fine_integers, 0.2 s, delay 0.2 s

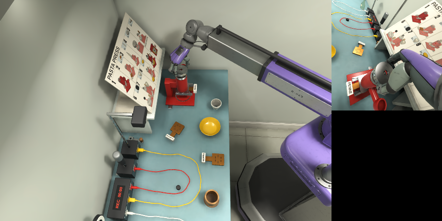R 713 338 1019, 0 0 -100, -12 99 0, 62, tips 15 8 122, 24 85 123, 6 84 123, -8 28 65, -17 31 57. Base. Camera -31 706 1992, 50 -16 -85, -48 -87 -12
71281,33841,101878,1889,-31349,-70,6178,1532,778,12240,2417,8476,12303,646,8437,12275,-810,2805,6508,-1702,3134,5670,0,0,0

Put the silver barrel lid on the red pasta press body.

71309,33865,99975,2778,-30877,-71,4702,1617,3015,11915,2275,7272,12317,637,7333,12090,-819,2807,6388,-1648,3099,5774,5,9,0
